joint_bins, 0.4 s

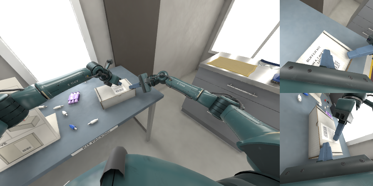R joints 58 35 -61 77 -65 45 -125, 591 -55 81, 28 88 -40, 50 22 84, 0. L joints 80 23 -82 74 -106 51 10, 639 17 85, 46 -45 -76, -69 -73 1, 0. Torso joints 334. Base. Camera 109 -16 449, 74 -15 -66, -19 -98 0

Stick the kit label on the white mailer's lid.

128 128 128 129 128 128 128 0 125 154 133 143 137 128 113 1 128 128 128 128
